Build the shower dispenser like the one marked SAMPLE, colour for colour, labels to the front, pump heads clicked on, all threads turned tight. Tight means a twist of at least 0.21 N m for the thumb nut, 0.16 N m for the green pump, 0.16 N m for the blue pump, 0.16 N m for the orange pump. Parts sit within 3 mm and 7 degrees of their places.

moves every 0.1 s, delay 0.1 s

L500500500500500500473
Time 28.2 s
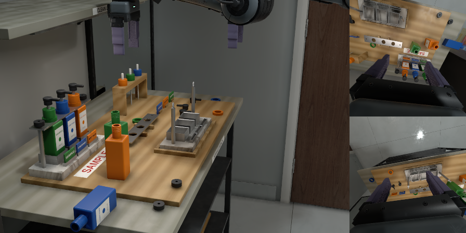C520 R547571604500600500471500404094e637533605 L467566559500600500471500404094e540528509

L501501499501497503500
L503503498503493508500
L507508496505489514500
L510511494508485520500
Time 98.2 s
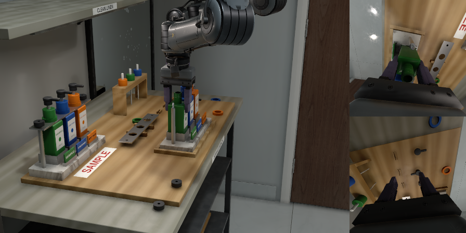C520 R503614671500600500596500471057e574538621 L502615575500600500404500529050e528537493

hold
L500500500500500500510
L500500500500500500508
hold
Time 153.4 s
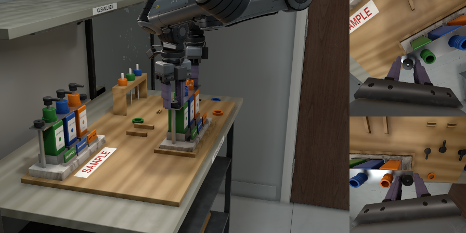C520 R516608620500600500507500600035e595536622 L499608563500600500582500558035e526523495

R500500500500494500500e503502506 L500500500500495500500e505503500
R500500500500481500500 L500500500500481500500e510506501
R500500501500467500500 L501500501500466500500
R500500500500454500500 L500500501500454500500
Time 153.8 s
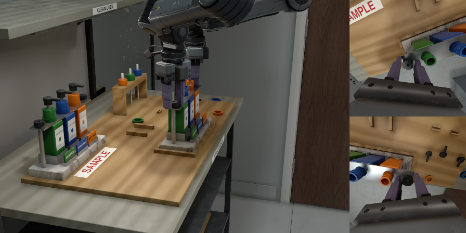C520 R516608620500600500487500599035e596536625 L499608563500600500569500573035e528524495

R500500500500446500500 L499500500500446500500e523513507
R501500500499443500500 L500500499500443500500
R500500500499443500500 L501500500500443500500
R500500500499443500500 L500500501500443501500e528513515
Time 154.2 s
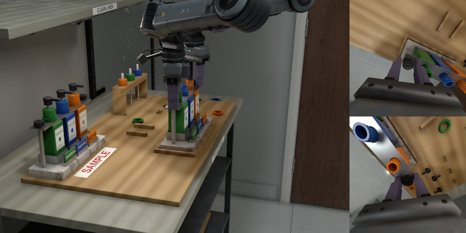C520 R516608620500600500419500558035e600537633 L499608563501600501494499600035e537529498

R500500500500443500500 L500500501499443500500
R500500500500444500500 L500501500500443500500
R499500500499443500500 L499500499500443500500e534508518
R500500499499443500500 L500500499499443500500
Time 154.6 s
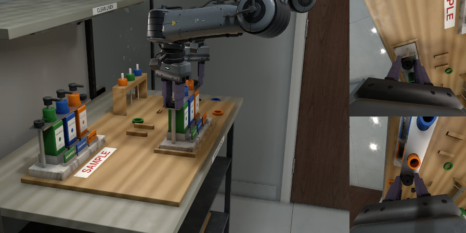C520 R516608620500600501403500475035e602538638 L499608563500600501420500560035e549535505

R501500500500443500500 L501500501499443500500
R500500501500443500500 L499500500500443501500
R499500500499443500500 L499500500500443501500
R500500499499443500500 L500499500500443500500
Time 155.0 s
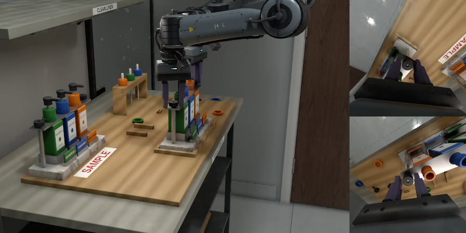C520 R516608620500600500457500410035e603538641 L499608563500600500403500477035e563537512

R500500500500443500500 L500499501500443500500
R500500500500443500500 L500500500499443501500
R499500500500443500500 L500500500499444501500
R500500500500443500500e485499508 L500500500500443500500
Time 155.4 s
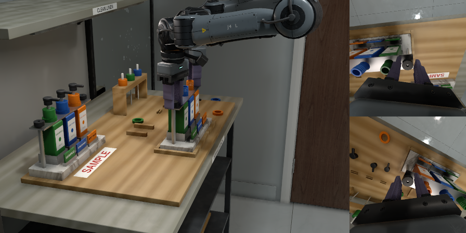C520 R516608620500600500541500409035e601537643 L499608563500600500455500411035e571537514

R500500500500443500500 L499500500500443500500
R500500500500443499500 L499500500500443501500
R500500499500444499500 L500500500500443501500
R500500500500444500500 L500500500500443500500
